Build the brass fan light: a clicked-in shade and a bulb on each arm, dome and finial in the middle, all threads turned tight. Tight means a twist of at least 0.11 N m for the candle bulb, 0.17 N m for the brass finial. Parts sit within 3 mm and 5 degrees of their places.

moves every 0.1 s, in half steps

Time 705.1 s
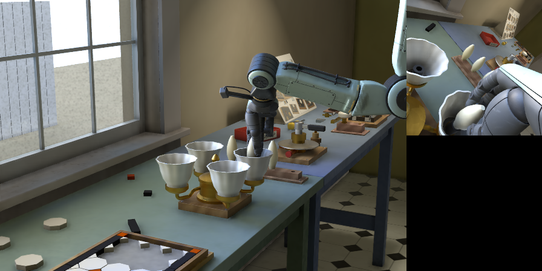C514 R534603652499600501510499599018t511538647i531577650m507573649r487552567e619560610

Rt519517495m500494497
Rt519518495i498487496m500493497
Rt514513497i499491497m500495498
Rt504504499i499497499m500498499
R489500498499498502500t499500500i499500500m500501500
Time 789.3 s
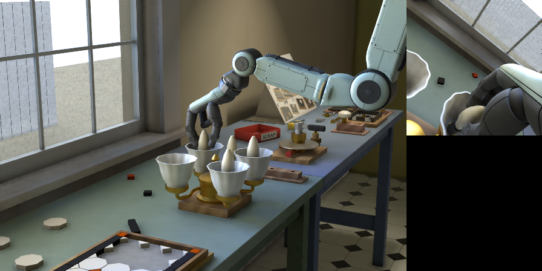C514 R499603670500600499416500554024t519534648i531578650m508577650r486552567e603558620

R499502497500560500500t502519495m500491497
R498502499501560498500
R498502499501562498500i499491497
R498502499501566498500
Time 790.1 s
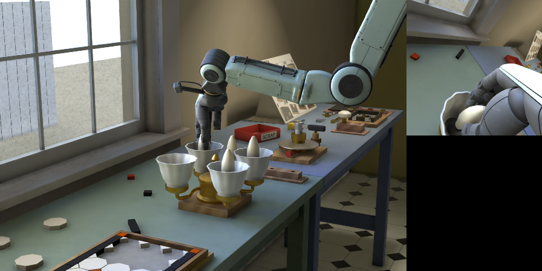C514 R499603670499600500501500600024t519534648i531578650m508578650r486552567e587553619

R496502499499582497500
R497502501499584497500t502517495m499492497
R497502501499582497500
R497500501499560497500
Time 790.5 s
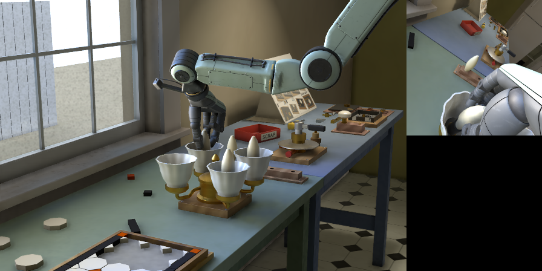C514 R499603670499600500559500581024t519534648i531578650m508577650r486552567e568543623

R498500499499528497500t503517495
R500500500t504518495m500491497
R500500500
Rt503517495
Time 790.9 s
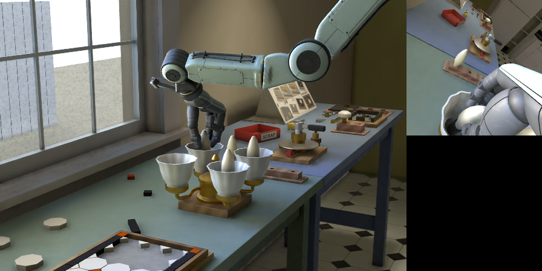C514 R499603670500600500569500573024t519534648i531578650m507577650r486552567e564540624

Rt501508498i499496499m500496499
R499500502500498500500t499500500i500499500m500501500
R500500500500496500500i500501500
R498502499t500499500m500501500
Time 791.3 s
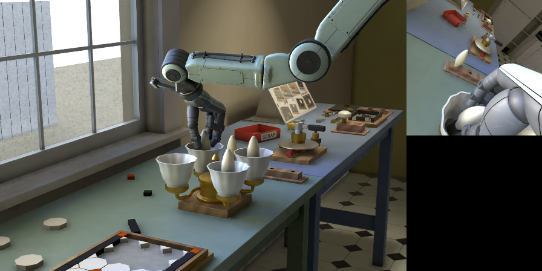C514 R499603670500600500568500574027t519533649i531579650m507579650r486552567e565540624

R498502499498494499500i500501500m500501500
R500500500500490500500t500499500i500502500m500502500
R500500500500470500500t500496500i500505500m500504500
R501502498500440500500i500504500
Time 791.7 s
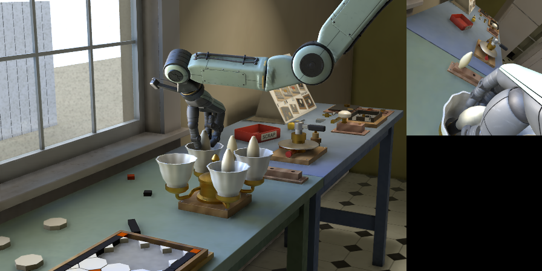C514 R498603670500600500558500581031t519531649i531582650m507581650r486552567e568543623

R503500499499422502500i500502500r500499501
R504500501499416502500r500498506
R502498501502418501500t501500500r501497508
R502500501502420501500m501500500r501497508
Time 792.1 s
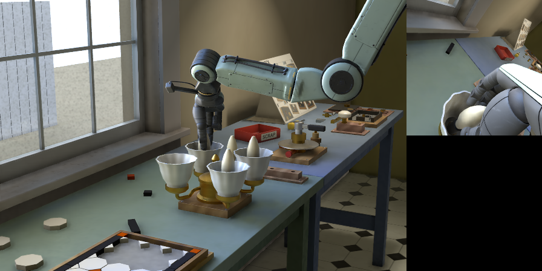C514 R499603670501600499502501600036t519529649i531584650m507583650r486549573e586552619

R500502500501424503500i499500500r500499506
R500502500501428503500r500500504
R503500499501432503500
R502498501499436502500
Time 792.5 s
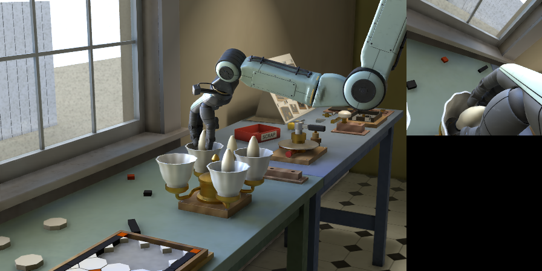C514 R499603670500600500449500586036t519529649i530584650m508583650r487548579e599557618

R501498503499438502500r500500501
R499500502500440500500
R500502500500442500500
R502500501499442502500
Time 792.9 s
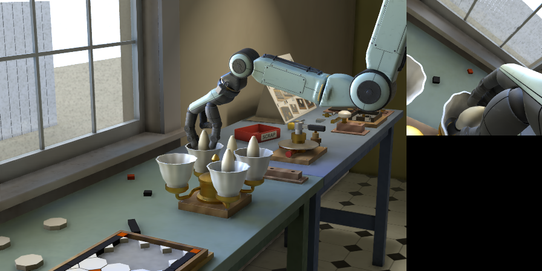C514 R499603670501600500416501554036t519529649i530584650m508583650r487548580e603558620

R502500501499442502500
R502500501499442502500
R499500502500442500500
R499500502500438500500
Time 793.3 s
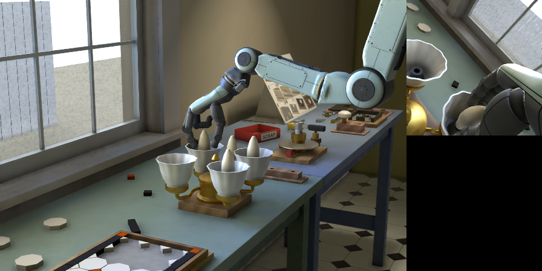C514 R499603670500600501401500512036t519529649i530584650m508583650r487548580e601557624

R499502502498434499500
R501500503498432499500
R501498503498428499500
R500500500498424499500
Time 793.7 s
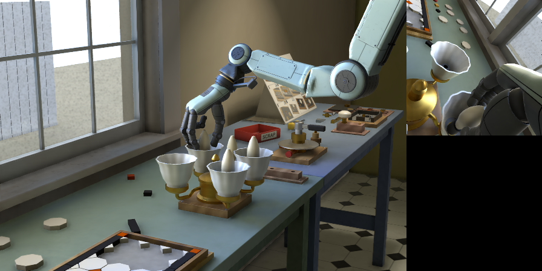C514 R499603671500600500408500461036t519529649i530584650m508583650r487548580e593552634

R500500500500420500500
R499500502500416500500
R499500502498418499500
R500498500499420497500
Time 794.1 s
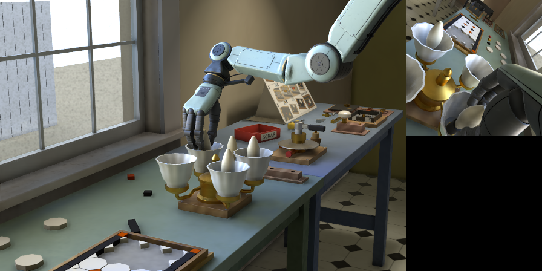C514 R499603671499600500448499415036t519529649i530584650m508583650r487548580e578542646

R500498500499424497500
R500498500499430497500
R499498497501436498500
R499498497501458498500
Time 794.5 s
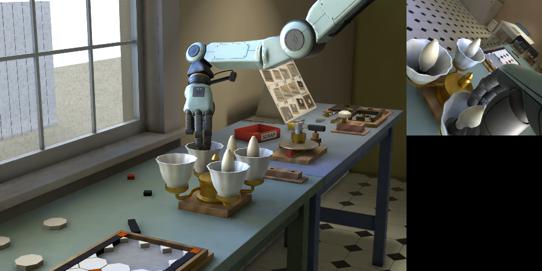C514 R499603671499600500499500400036t519529649i530584650m508583650r487548580e563528653

R500498500
R502498501500498500500
hold
Rt500501500i500499500m500498500
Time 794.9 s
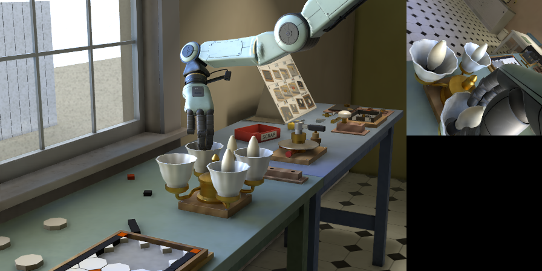C514 R499603671500600500506500400036t519529649i530584650m508583650r487548580e560525654

R500502500500502500500t500504500i500495500m500495500
Rt500505500m500494500
R500500500500504500500t500504500i500495500m500494500
Rt500499500i500498500m500499500
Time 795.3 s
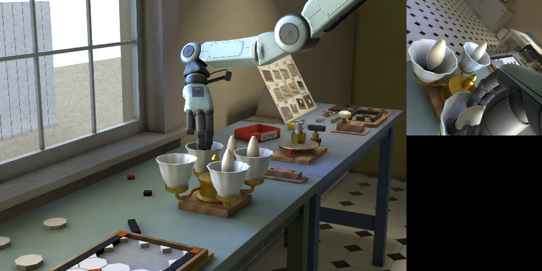C514 R499603671500600500504500400028t520532649i531579650m508578651r487548580e561526654

R502500501500508500500t501514496i499493498m499493497r500500499
R502500501500516500500t503532489i498485495m499485493r500500496
R500500500500536500500t506546479i497477491m499477488
R500500500500556500500i497477491r500500496
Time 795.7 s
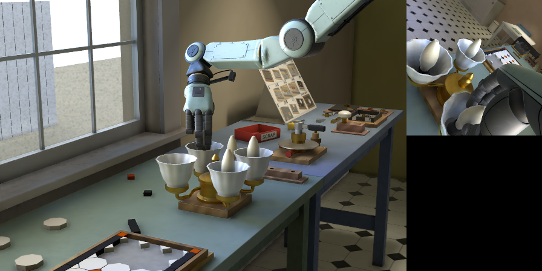C514 R499603671500600500490500401023t519535648i530577650m508578650r487548576e565530652

R503500499500568500500t506544480i497477491m498476489r500500497
R503500499500576500500t506541482i497478492m498477489r500500497
R501500498502582501500t506538484i497480493m499478490r500501497
R501502498502584501500t505534487i497482494m500481492r500501497
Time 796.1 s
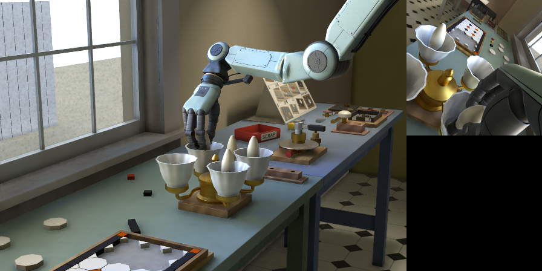C514 R499603671500600500438500422023t519535648i531577650m507577650r487549572e581544644

R501502498500584500500t504529489i498484495m500484493r500501497
R501502498500580500500t503527491i498485496m500485494r500501497
R501502498500576500500t503525492i498486496m500486494
R501500498500574500500t503524493i497487496m500487495r500501498
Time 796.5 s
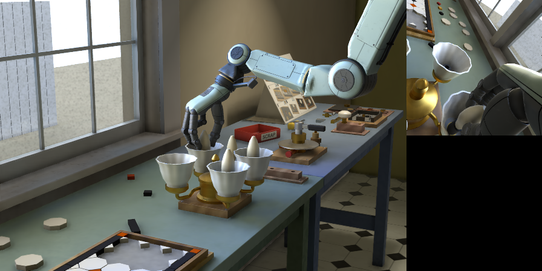C514 R499603671500600499404500471023t519535648i531577650m508577650r487550569e594553632

R501502498501570498500t503523493i498488496r500502499
R499502497503566499500i498488496
R499502497502562501500
R501502498500560500500t504526491i498487496m499486494
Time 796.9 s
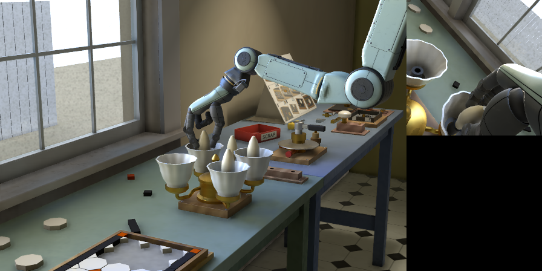C514 R499603671500600500402500522024t519534648i531577650m508577650r487552568e602557623

R499502497501558498500t504528491i497486496
R499502497501558498500m499485494
R499502497500558500500i497485495
R499502497501558498500i498485495
